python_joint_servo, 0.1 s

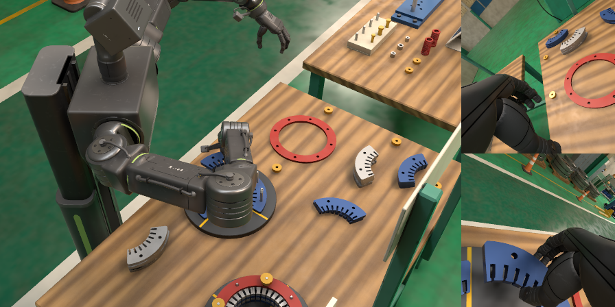R joints 102 33 -112 129 94 -35 -9, 318 19 98, 0 0 -100, -18 98 0, 39, tips 12 13 104, 18 65 105, 4 65 105, -10 63 102, -23 61 92. L joints 138 88 -121 118 91 -68 14, 454 359 238, 1 0 -100, -96 30 -1, 58, tips 12 -4 105, 18 -75 105, 3 -75 105, -11 -75 102, -23 -76 91. Torso joints 713. Base. Camera 367 -995 1172, -2 69 -72, 100 2 -1
right.servo_j([1.780, 0.568, -1.957, 2.253, 1.633, -0.607, -0.151])
right.gripper.move(0.039)
right.move_thumb(0.012, 0.013, 0.104)
right.move_index(0.018, 0.065, 0.105)
right.move_middle(0.004, 0.065, 0.105)
right.move_ring(-0.010, 0.063, 0.102)
right.move_little(-0.023, 0.061, 0.092)
left.servo_j([2.417, 1.539, -2.120, 2.058, 1.581, -1.185, 0.241])
left.gripper.move(0.058)
left.move_thumb(0.012, -0.004, 0.105)
left.move_index(0.018, -0.075, 0.105)
left.move_middle(0.003, -0.075, 0.105)
left.move_ring(-0.011, -0.075, 0.102)
left.move_little(-0.023, -0.076, 0.091)
torso.move(0.713)
base.move(0.000, 0.000, 0.000)

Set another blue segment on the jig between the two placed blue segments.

right.servo_j([1.770, 0.561, -1.966, 2.247, 1.612, -0.600, -0.143])
right.gripper.move(0.024)
right.move_thumb(0.012, 0.040, 0.096)
right.move_index(0.017, 0.050, 0.102)
right.move_middle(0.003, 0.057, 0.103)
right.move_ring(-0.011, 0.059, 0.101)
right.move_little(-0.023, 0.062, 0.092)
left.move_thumb(0.013, -0.004, 0.105)
left.move_ring(-0.011, -0.076, 0.102)
left.move_little(-0.024, -0.077, 0.091)
